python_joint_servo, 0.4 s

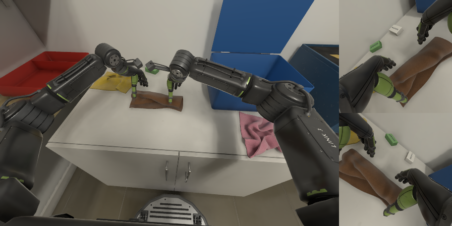R joints 85 14 -81 83 56 -78 68, 573 24 82, -7 10 -99, 100 4 -7, 92, tips 15 -7 125, 21 100 126, 4 100 126, -13 101 122, -28 100 104. L joints 74 38 -62 83 68 -74 24, 598 174 81, -12 -8 -99, -95 31 9, 92, tips 15 7 125, 21 -101 126, 4 -101 126, -13 -100 122, -28 -100 105. Torso joints 296. Base. Head 3 49. Camera 101 5 482, 66 3 -75, 5 -100 0
right.servo_j([1.478, 0.248, -1.410, 1.442, 0.970, -1.366, 1.194])
right.gripper.move(0.092)
right.move_thumb(0.015, -0.007, 0.125)
right.move_index(0.021, 0.100, 0.126)
right.move_middle(0.004, 0.100, 0.126)
right.move_ring(-0.013, 0.101, 0.122)
right.move_little(-0.028, 0.100, 0.104)
left.servo_j([1.286, 0.664, -1.083, 1.448, 1.182, -1.284, 0.414])
left.gripper.move(0.092)
left.move_thumb(0.015, 0.007, 0.125)
left.move_index(0.021, -0.101, 0.126)
left.move_middle(0.004, -0.101, 0.126)
left.move_ring(-0.013, -0.100, 0.122)
left.move_little(-0.028, -0.100, 0.105)
torso.move(0.296)
base.move(0.000, 0.000, 0.000)
head.move(0.049, 0.850)

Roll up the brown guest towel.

right.servo_j([1.445, 0.262, -1.426, 1.446, 0.920, -1.307, 1.187])
right.gripper.move(0.096)
right.move_thumb(0.015, -0.009, 0.124)
right.move_index(0.021, 0.103, 0.125)
right.move_middle(0.004, 0.103, 0.126)
right.move_ring(-0.013, 0.104, 0.122)
right.move_little(-0.028, 0.102, 0.103)
left.servo_j([1.238, 0.700, -1.098, 1.547, 1.081, -1.242, 0.585])
left.gripper.move(0.096)
left.move_thumb(0.015, 0.013, 0.123)
left.move_index(0.022, -0.106, 0.124)
left.move_middle(0.004, -0.107, 0.126)
left.move_ring(-0.013, -0.107, 0.122)
left.move_little(-0.028, -0.104, 0.103)
head.move(0.048, 0.850)
